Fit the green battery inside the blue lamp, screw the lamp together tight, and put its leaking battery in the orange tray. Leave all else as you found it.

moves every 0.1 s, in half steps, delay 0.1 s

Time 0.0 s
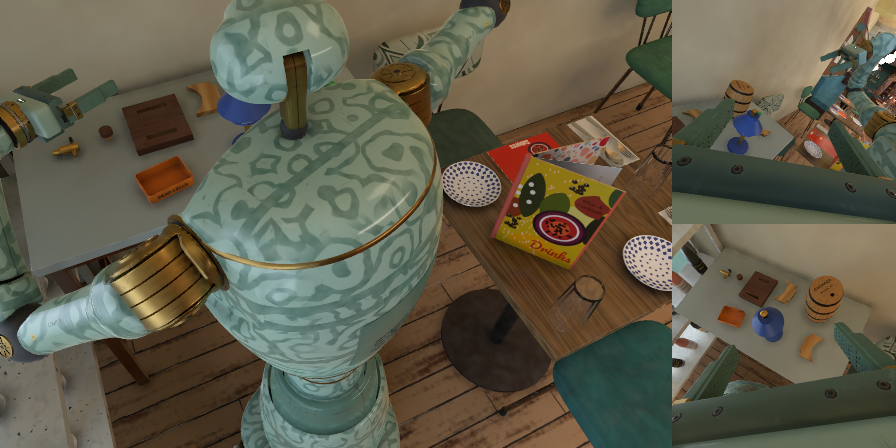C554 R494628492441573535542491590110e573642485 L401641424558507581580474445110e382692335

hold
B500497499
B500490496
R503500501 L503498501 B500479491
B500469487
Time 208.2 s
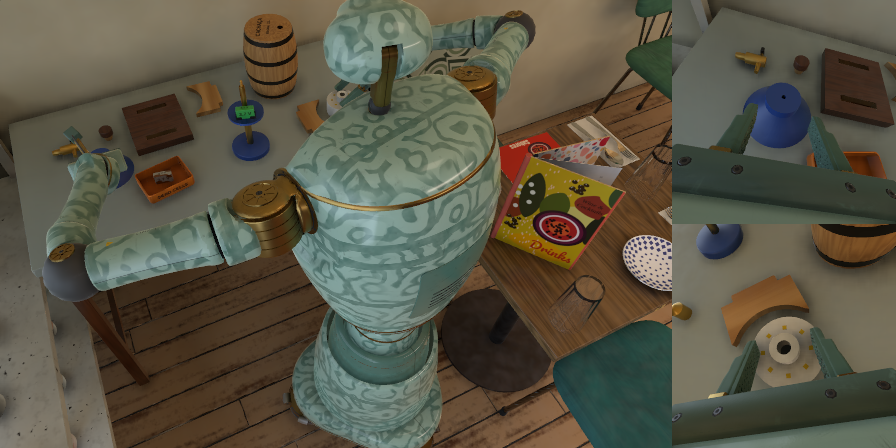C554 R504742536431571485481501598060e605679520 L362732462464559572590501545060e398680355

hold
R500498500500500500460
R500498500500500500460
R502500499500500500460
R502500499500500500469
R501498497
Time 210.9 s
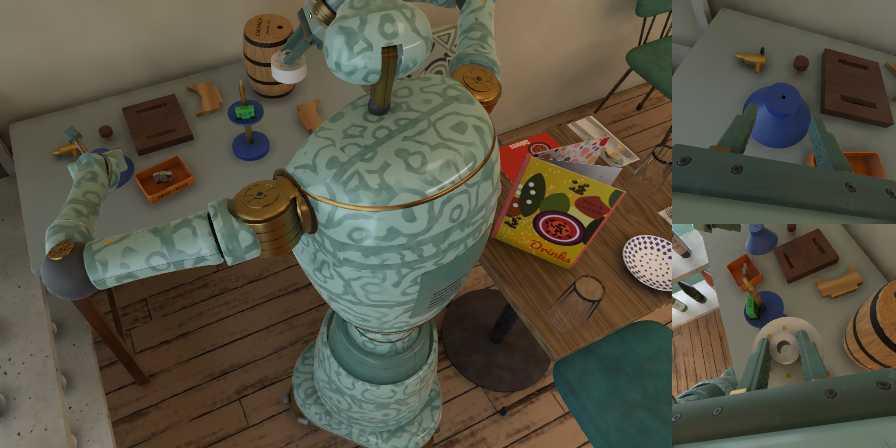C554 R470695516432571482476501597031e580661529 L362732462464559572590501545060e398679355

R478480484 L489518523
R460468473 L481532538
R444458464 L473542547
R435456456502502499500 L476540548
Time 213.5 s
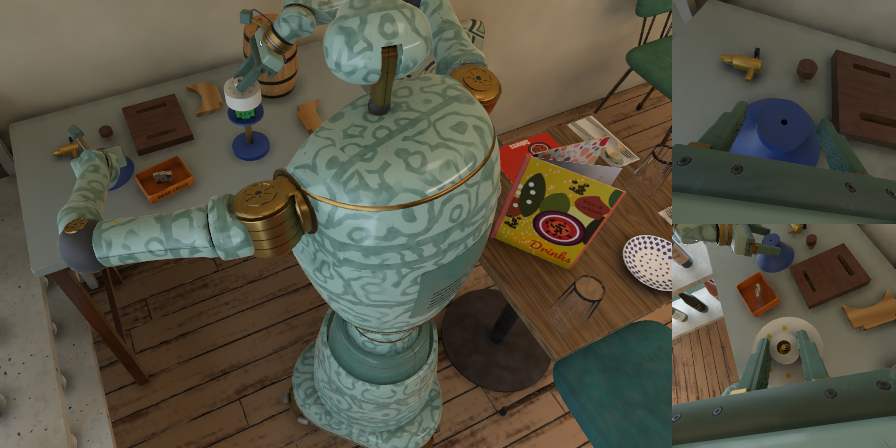C554 R443701497432571483476501597031e550660528 L355743476464559572589500545082e396686372

hold
R499498498
R499500498
R499506498
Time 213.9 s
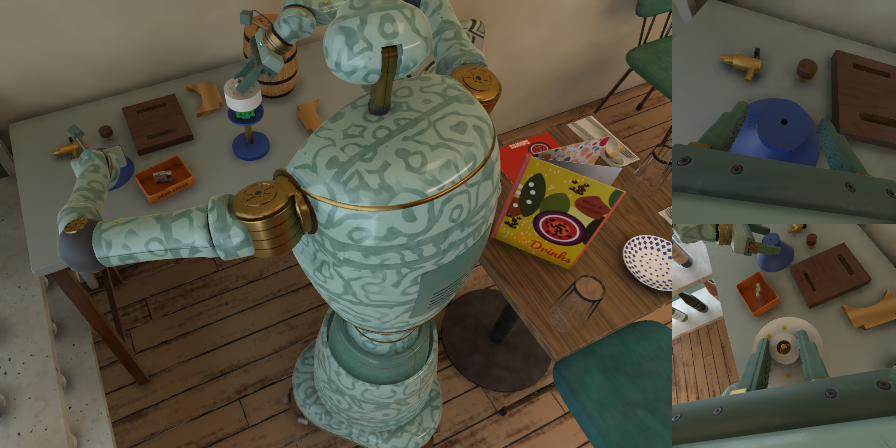C554 R443701497432571483476501597031e550660528 L355743476464559572589500545082e396686372

R502514499
R502526499
R502534499
R501534497
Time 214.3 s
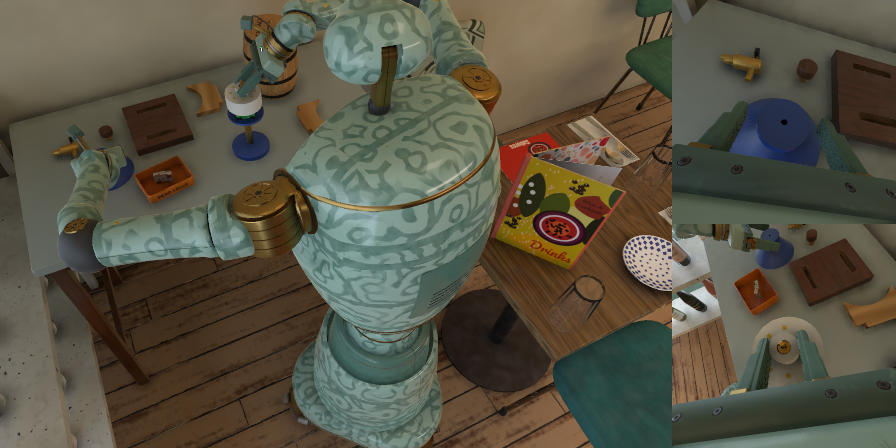C554 R443706497432571483476501597031e549661528 L355743476464559572589500545082e396686372

R501530497
R501520497
R501510497
hold
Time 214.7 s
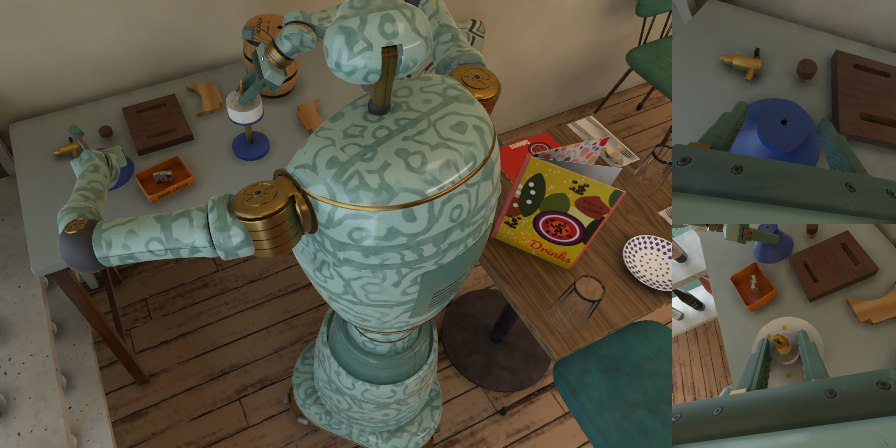C554 R443711497432571482476501597031e549665528 L355743476464559572589500545082e396686372

hold
R502504499500500500529 L500500500500500500460
L500500500500500500460
L502498499500500500460
R500502500 L502498499500500500490
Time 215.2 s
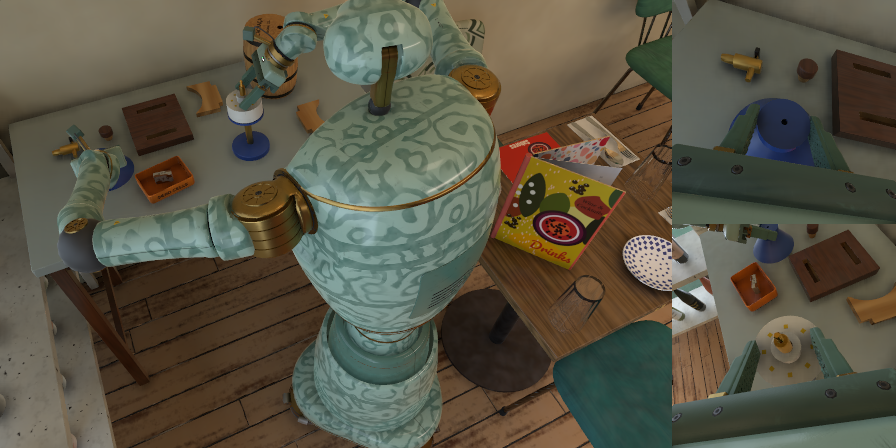C554 R443711497432571482476501597060e549665529 L355743476464559572589500545055e396686372

R500500500 L500494500500500500490
R502496499 L500490500500500500490
R511484503 L504476501500502500500
R523468505 L511460503500506500500
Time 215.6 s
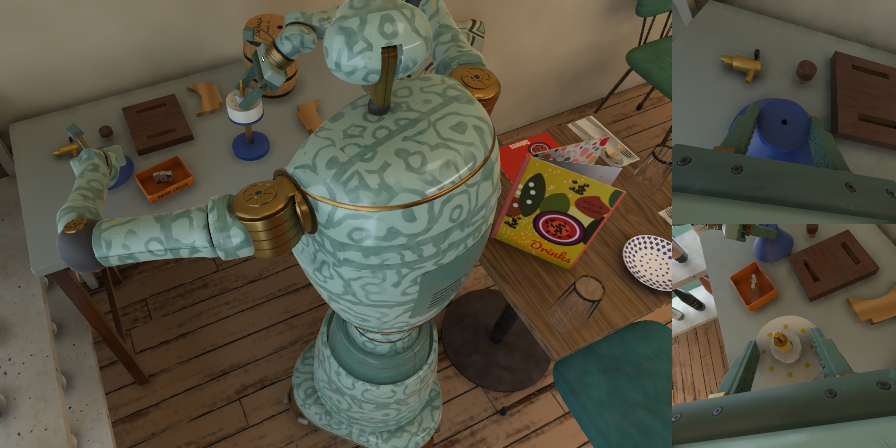C554 R444711497432571482476501597060e549665529 L355742476464559572589500545055e396685372

R534456508502498499500 L525446506501514502500e495462491
R545452508501496497500 L545440515500522500500
R548460505504492494500 L559440520500530500500
R548482499508486491500 L571444523500536500500
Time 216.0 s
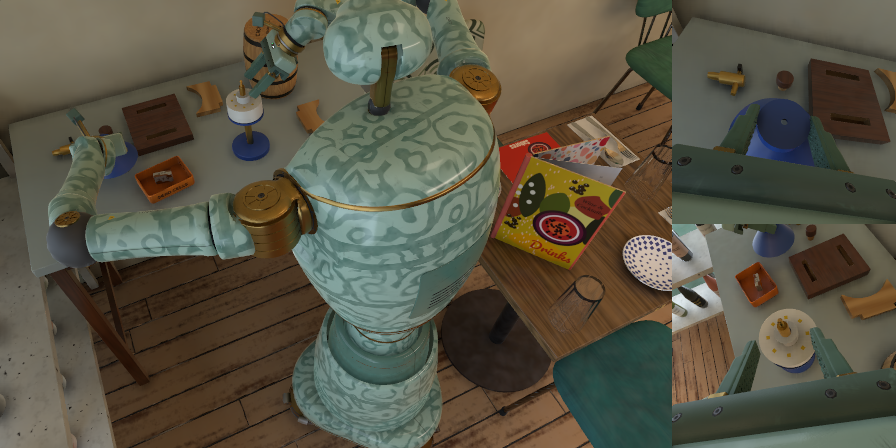C554 R451702499433572482475500597060e556661529 L361731478472559576594500534055e395679370

R544510492513478487500 L575448522500540500500
R539528489516472484500 L575448524500540500500
R537538486517468482500 L577450523500540500500
R537542484517468482500 L576452521500540500500
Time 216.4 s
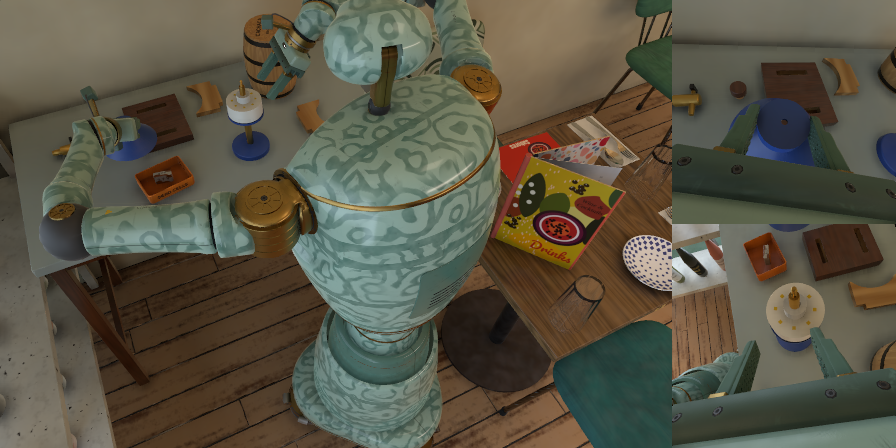C554 R460705497443579479459494591060e560658529 L377721483494559580600500508055e395673369

R537544484517468482500 L576450521499540498500
R537544486517470482500 L576452521499540498500
R538544488517470482500 L576452521500540500500
R538544488517468482500e482488495 L574454520502538499500
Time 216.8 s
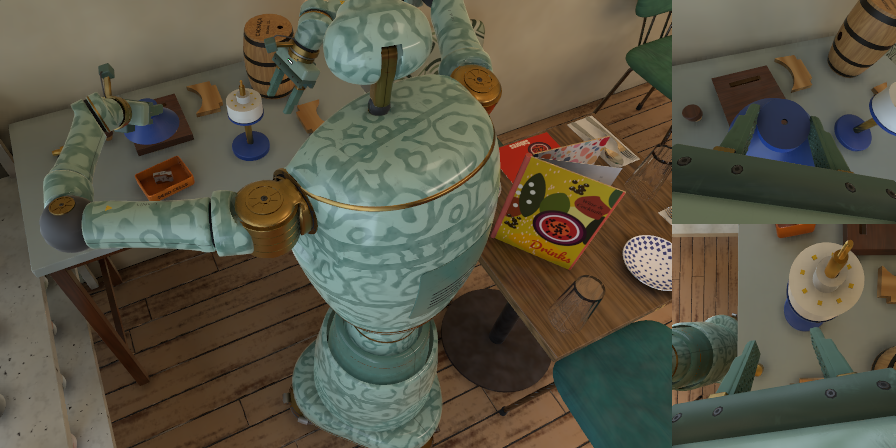C554 R466713494457588478441491580060e558657529 L390712487514559579599499483055e395672372

R538544488517468482500e479486494 L574456520502538499500
R538544488518470484500e479488494 L573458518500538500500
R538546488518470484500 L573460516500538500500
R538546488517468482500 L568462515499536498500
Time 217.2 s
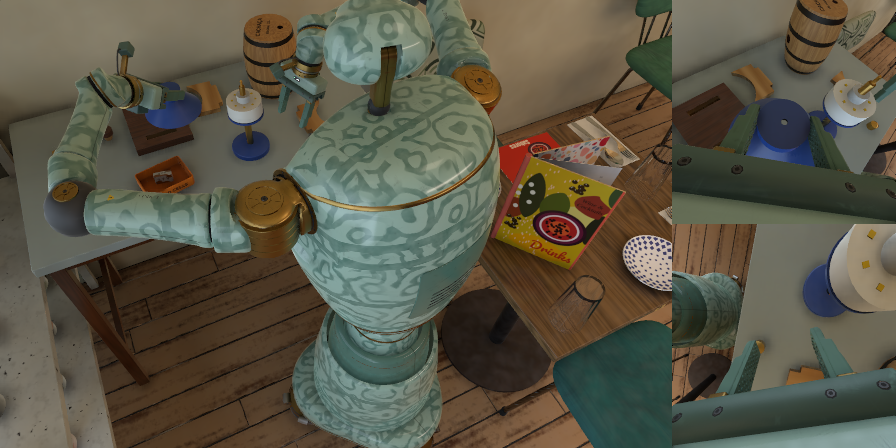C554 R475724492474595483421490561060e555655528 L407702492538559571588500453055e395670379

R536546488517468482500 L555470514499530498500
R536548488517468482500 L539478508500520500500
R537548490518470484500 L522486503500512500500
R533544491516472484500
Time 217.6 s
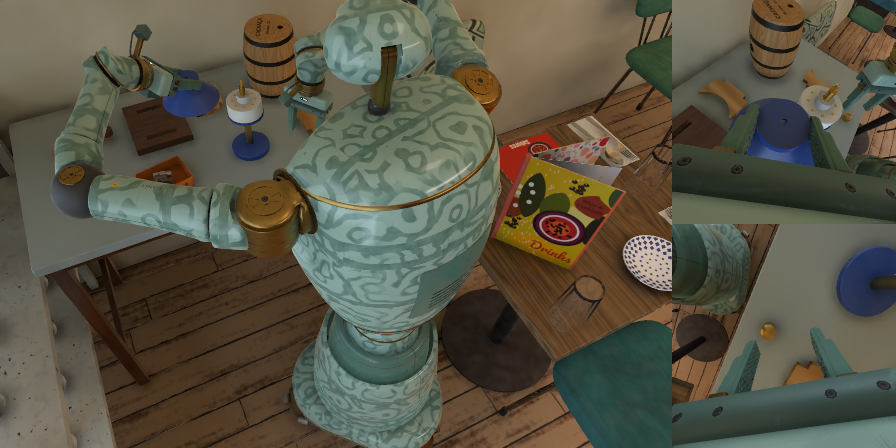C554 R483734489490599490408495540060e548654527 L418697494551559563578499438055e396669387

R527536493513478487500 L502498499
R519524494510484491500
R511512496
R506504498502496499500
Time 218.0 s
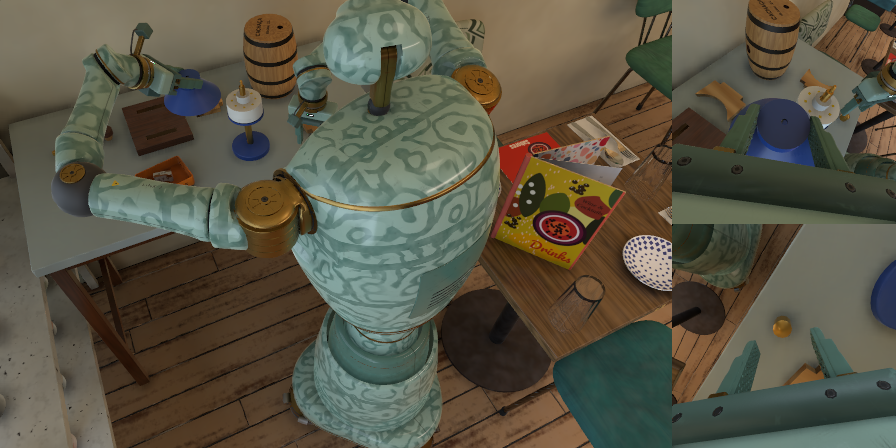C554 R488741488499600498403500526060e542654525 L418696494552559562577498437055e396668388

R502500499
hold
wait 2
R501508497500500500488 L511486501
R501520497 L520472504502500499500
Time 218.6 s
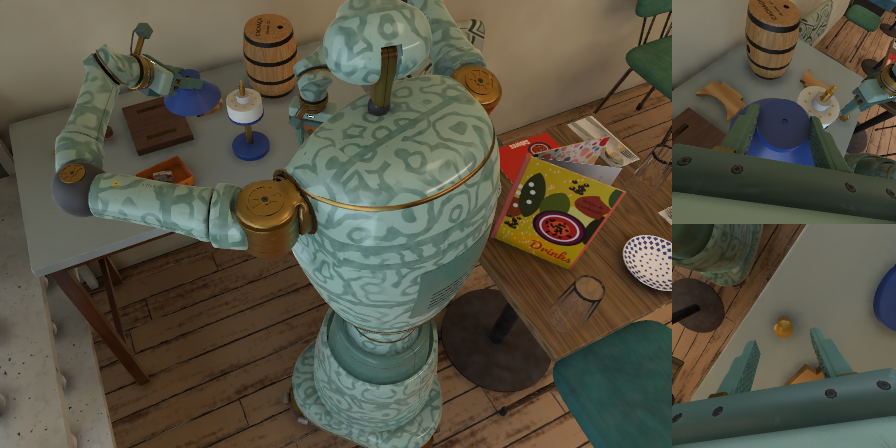C554 R488741488499600499403500525060e542654525 L418696494552559562577498437055e396668388

R502536499 L538454506e503470503
R500546500502502499500 L554444510e505464509
R501542497 L570454513
R501532497500500500500 L576476515
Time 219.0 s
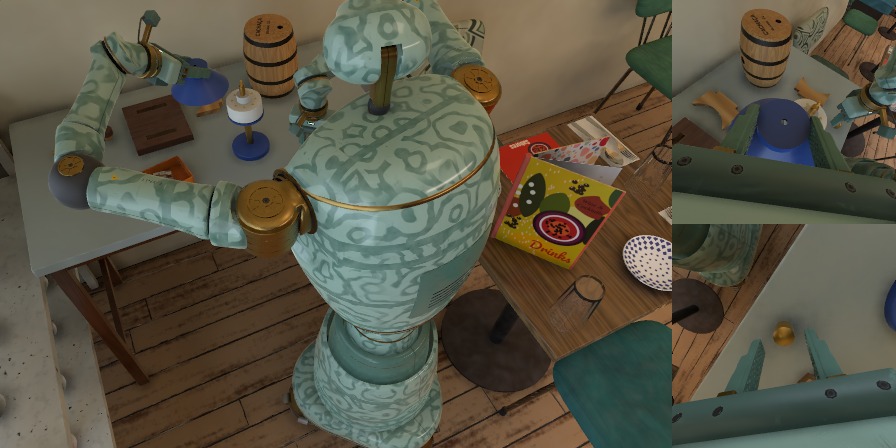C554 R488748488500600499403500525048e539658525 L425688496552558562578499437055e396663389

R500522500 L581492516502500499500
R500512500 L580502514
L566518510
L542534505
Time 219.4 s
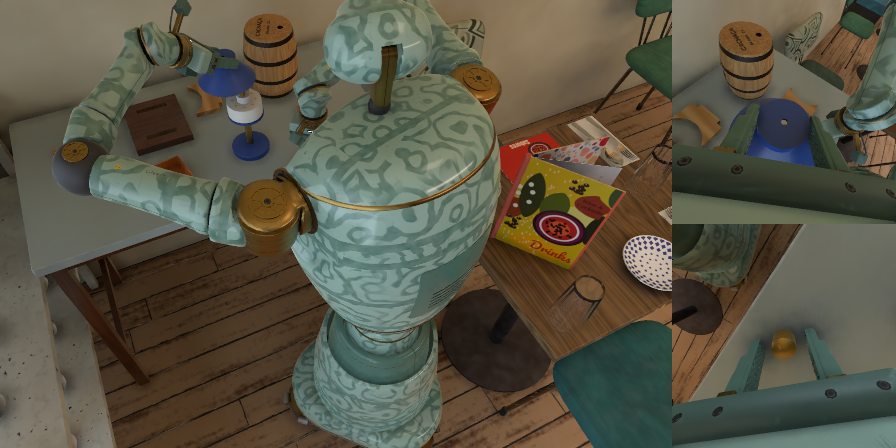C554 R488754488500600499403500525048e538662525 L441686499552558563578499437055e398660394

L520550502
L506556500
L499550498
R502500499 L499540498
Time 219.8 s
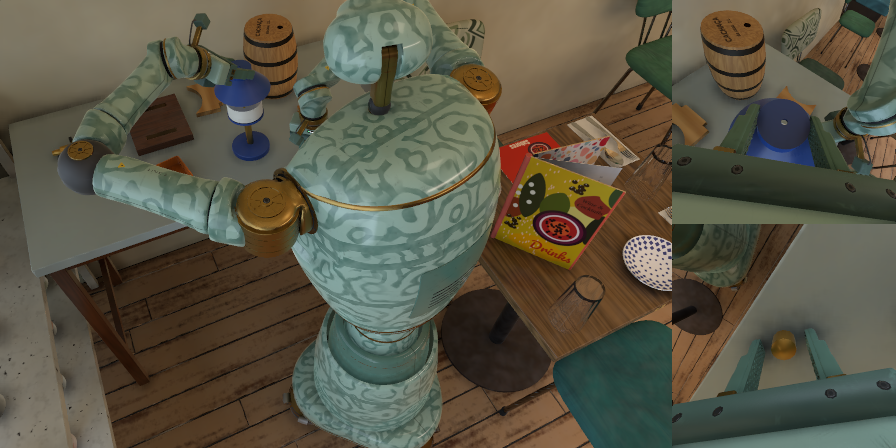C554 R488754488500600499403500525048e538662525 L447695500552558563578499437055e398664396

L501526497
L502514499
L500504500
hold
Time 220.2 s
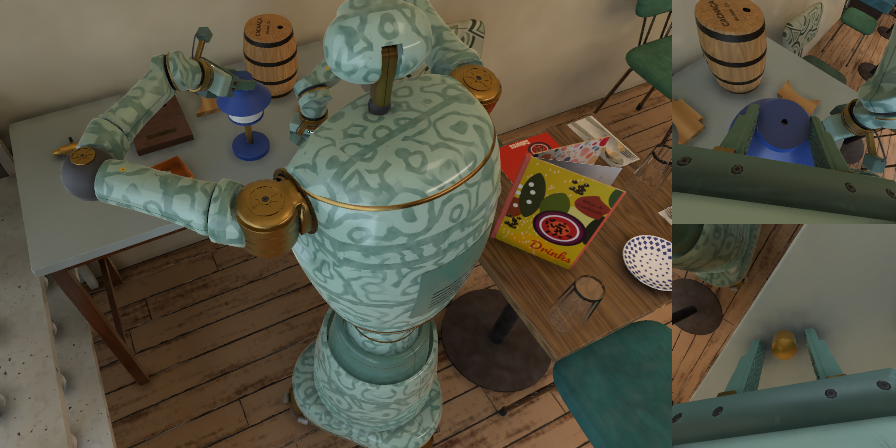C554 R488754488500600499403500525048e538662525 L447701500552558563578499437055e397667396

hold
L501498497
hold
L501502497498498501500
L501506497
L501510497
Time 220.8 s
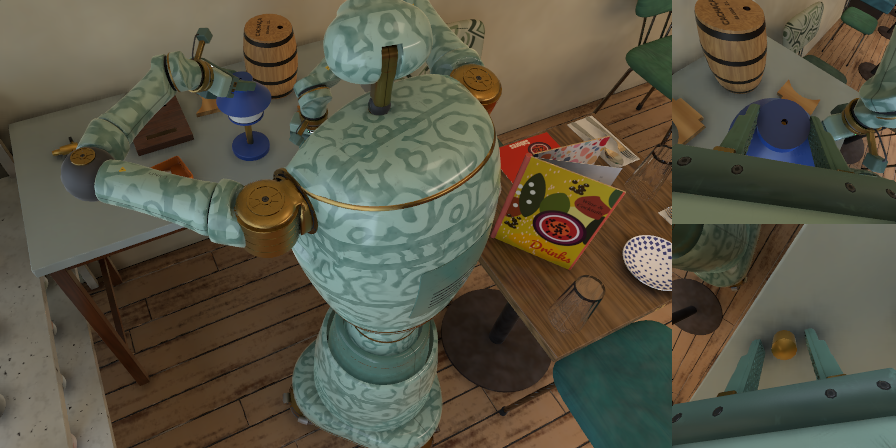C554 R488754488500600499403500525048e538662525 L447702500552558563578499437055e397667396

L499512498
L499514498
L499516498
L502512499
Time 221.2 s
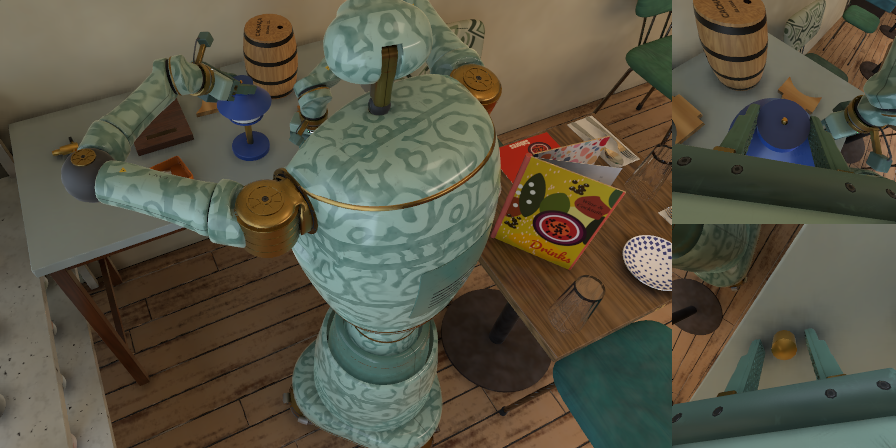C554 R488754488500600499403500525048e538662525 L447704499551559563578499437055e397668396

L502508499
hold
hold
R500500500500500500460 L501504497498500501540
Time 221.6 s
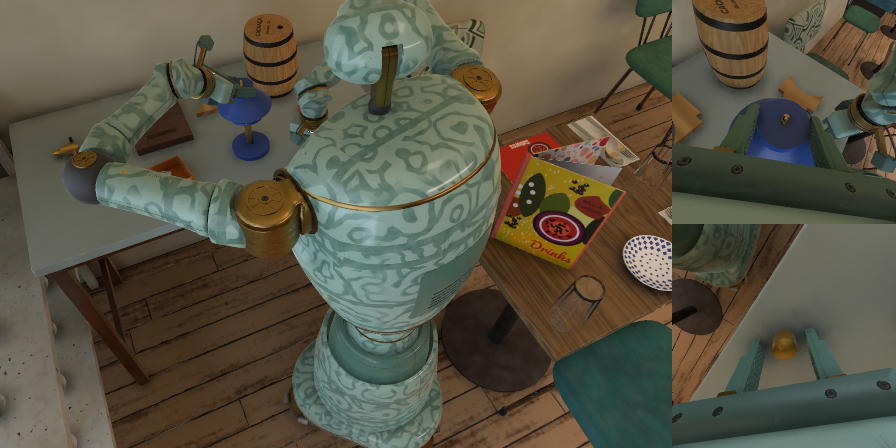C554 R488754488500600499403500525048e538662525 L447706499551558563578499438055e397669396

R500498500500500500460 L501504497498500501540
R499498498500500500467 L500500500500500500540
hold
hold
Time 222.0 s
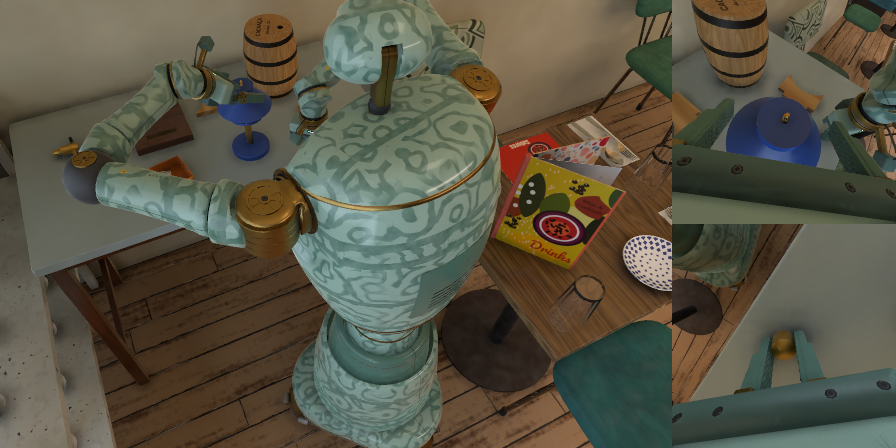C554 R488754488500600499403500525025e538662525 L447707499551559563578499438110e397669396

hold
R502496499 L501498497
R502490499 L499494496
R499476503 L492484490
R496458508500498500500 L484470478
R491436518500492500500 L471462470504500499500
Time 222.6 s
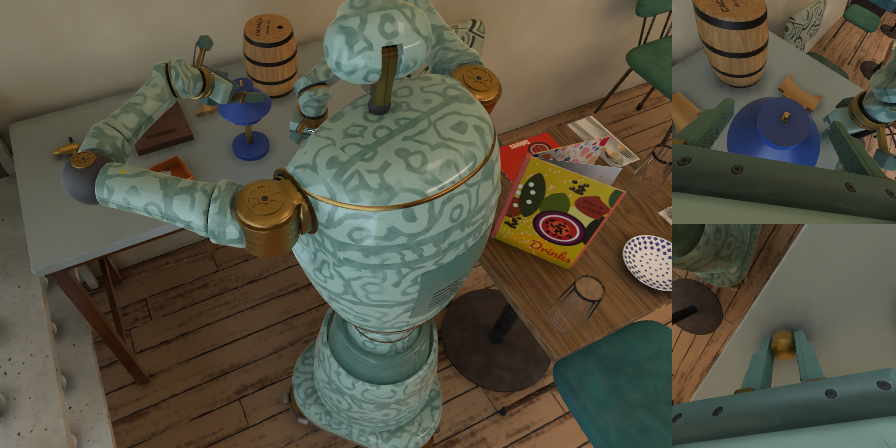C554 R488753488500600499403500525025e539660525 L447706499551559563578499438110e397669395

R484420528500486500500 L457462464507498496500e491492446
R473410538500482500500 L443476466512494492500e491512440
R466408545499478498500 L436498473519492487500e493540435
R462408544499474498500 L442526477526490483500
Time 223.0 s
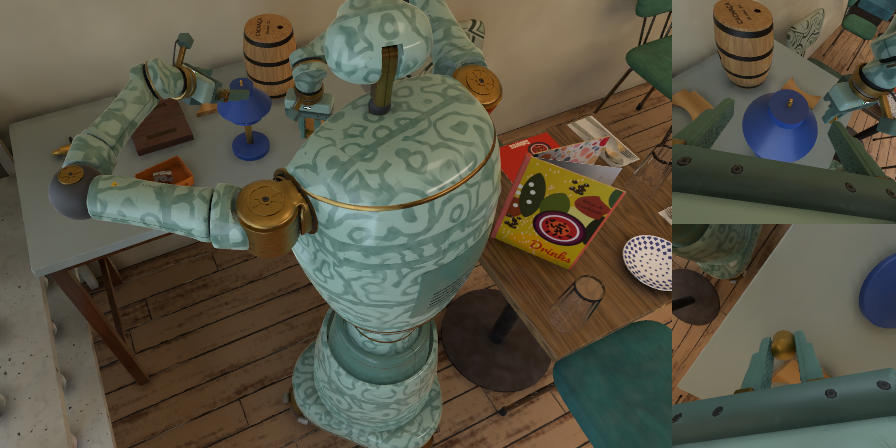C554 R484736493499600499401499517025e543651524 L438698492551554567579499439110e395668384

R457406542500472500500 L456548476530486482500
R453408536500472500500 L477566470530484482500
R449408531500470500500 L499576465530486482500
R442412521501466502500 L517578461530486482500
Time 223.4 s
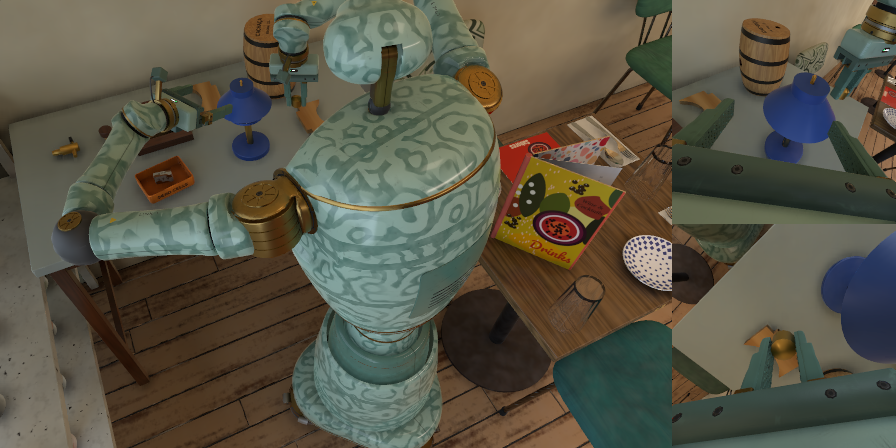C554 R476717502500600498400500497025e543641521 L428707487550533580584500447110e396684371

R437416512503464501500 L531574460526488483500
R432422499502464499500 L533558466521490487500
R427428488500462500500 L528540476514494491500
R425442478501464502500 L518522486507496496500
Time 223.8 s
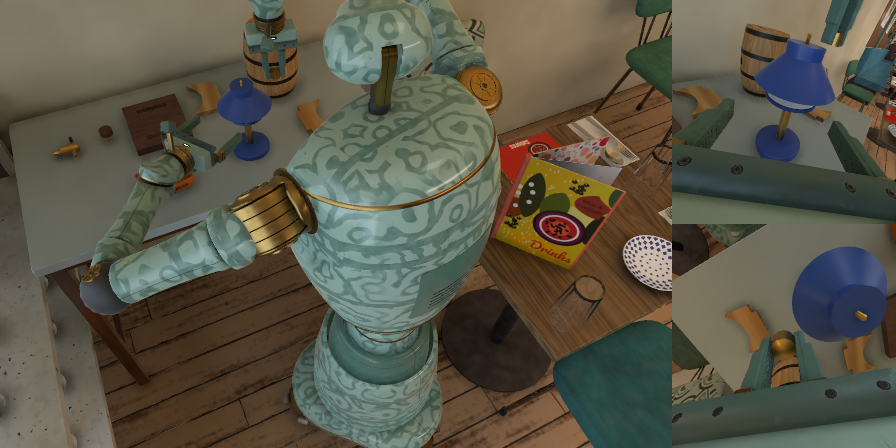C554 R463699505500600498404500473025e534635513 L433722479546512588589500454110e404704359

R429452469501466502500
R441466469501472502500 L504502499502500499500
R458478476501480502500
R477490487501488502500 L502500499
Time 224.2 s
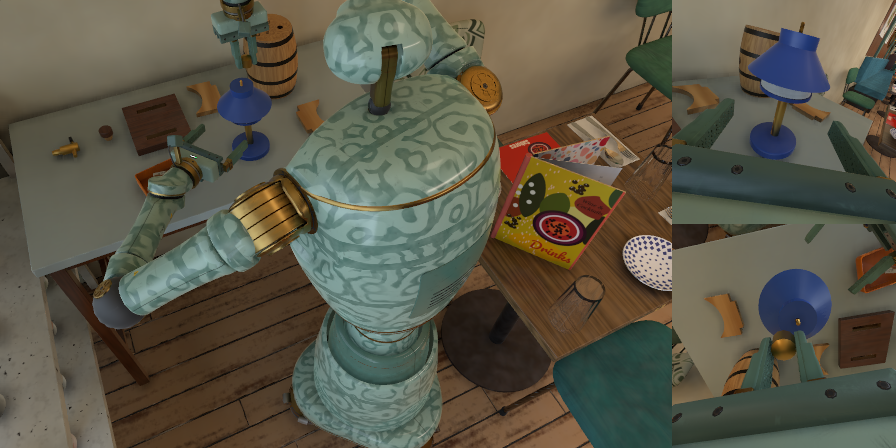C554 R448689500500600498413499451025e520633503 L435724477544508589590499456110e407709357

R492496494
hold
hold
R502504499 L508500512
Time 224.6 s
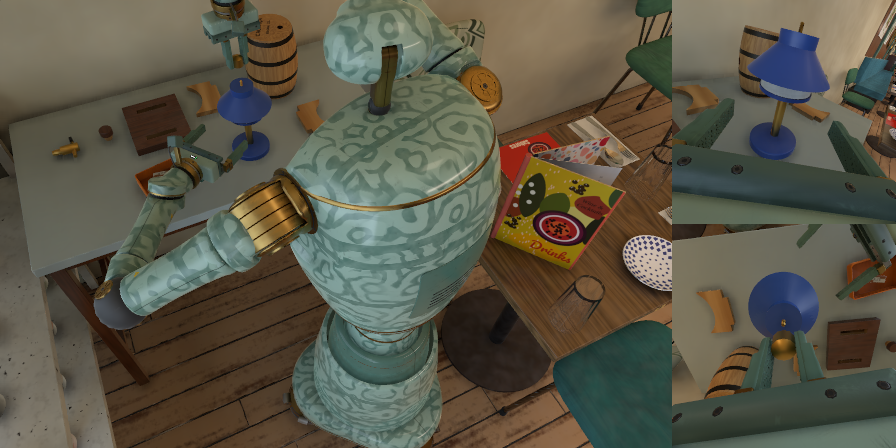C554 R445688498499600499416499446025e518633500 L435725477544508589590499456110e407709357

R502512499 L517500526
R502524499502502499500 L528502548
R502532499 L533504563500502500500
R503534497 L535504568
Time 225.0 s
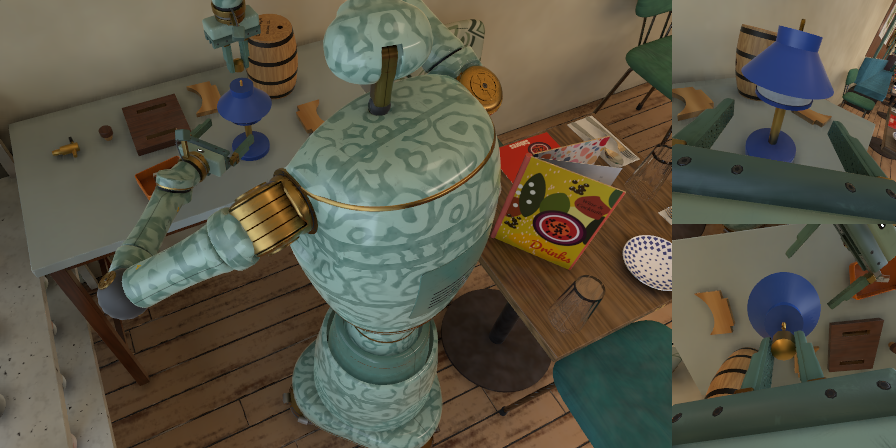C554 R445692498500600499415499447025e518634501 L440725484545508589589499455110e407710362

R503530497 L534504565
R501520497 L530502553
R499512498 L522502541
L513500527
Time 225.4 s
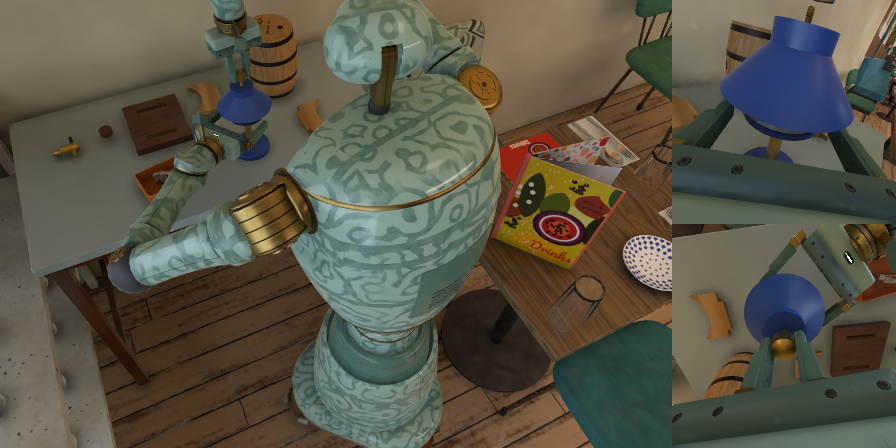C554 R445697497500600499415499447025e517637503 L446726497545508589589499455110e407713377

L509500516
R502498499
hold
hold
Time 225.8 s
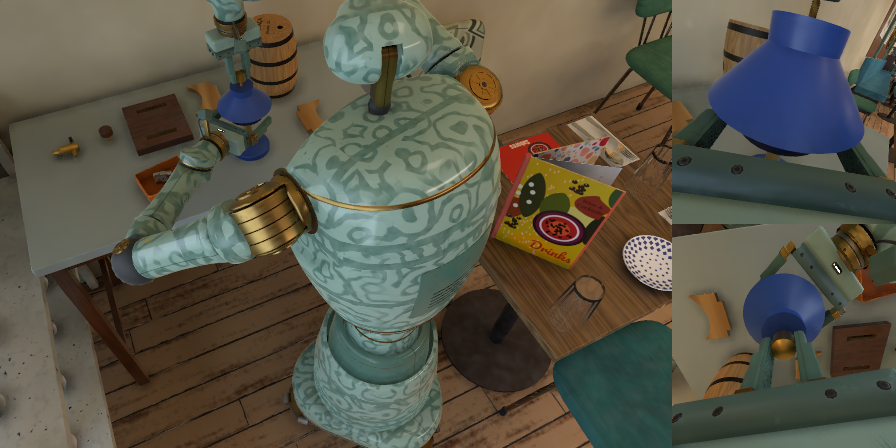C554 R445698497500600499415499447025e517637503 L448726500545508589589499455110e407713381

hold
L500498500
R502500499
R502502499 L500500500
R500506500 L500500500
R500512500
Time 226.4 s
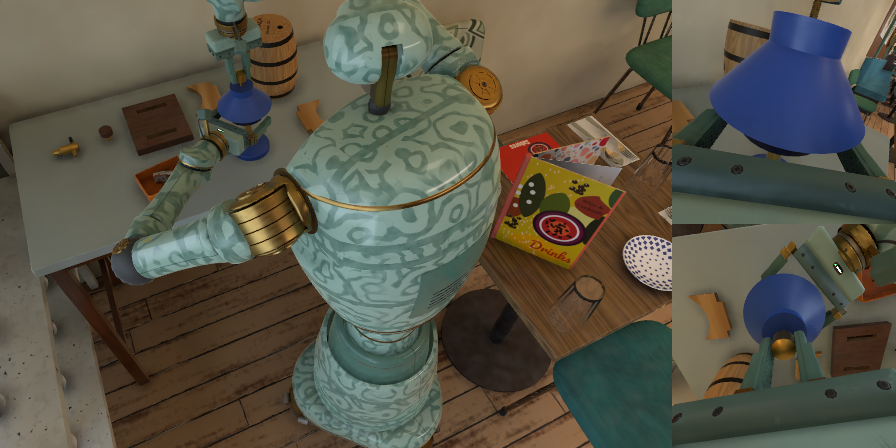C554 R445698497499600499415499447025e517637503 L447726500545508589589499455110e407713381

R501514497 L500498500
R501512497
R502508499
hold
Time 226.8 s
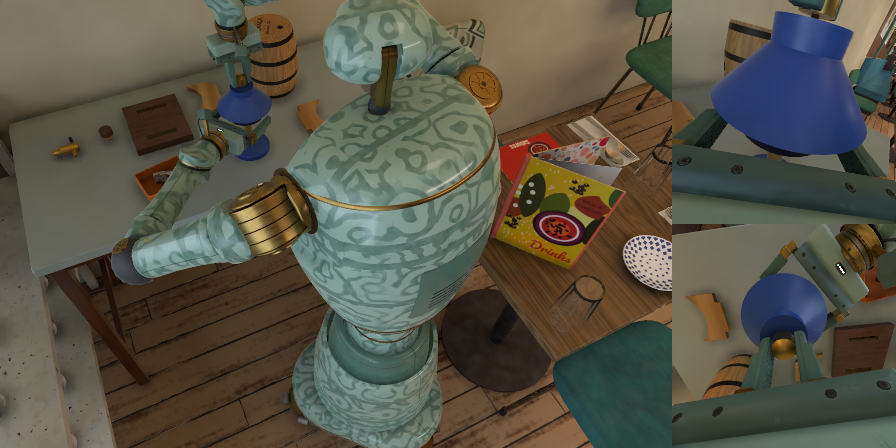C554 R445701497499600500415499447025e517639504 L447726500545508589589499455110e407713381

hold
R501502497 L502500499500500500460
L502498499500500500460
L499498498500500500460
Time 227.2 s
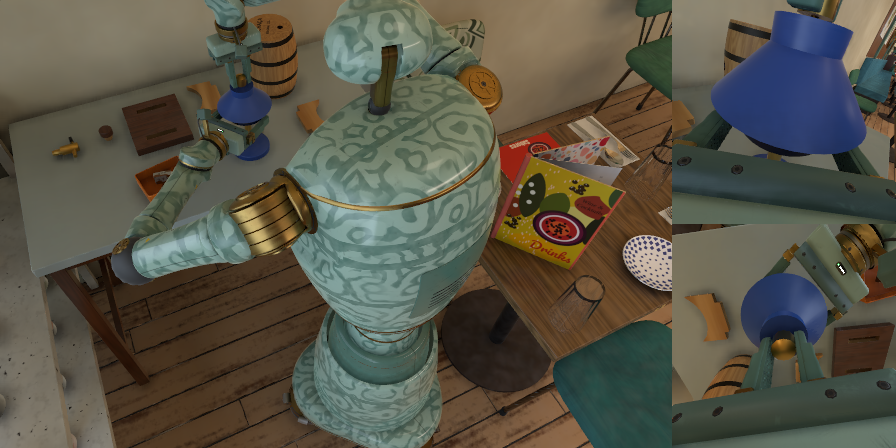C554 R445701498499600499415499447025e517639504 L447726500545508589589499455098e407713381

L499498498500500500490
R501502497500504500500 L501498497500500500490
R501502497500528500500 L501498497500500500490
R501502497500558500500
R501502497501588502500
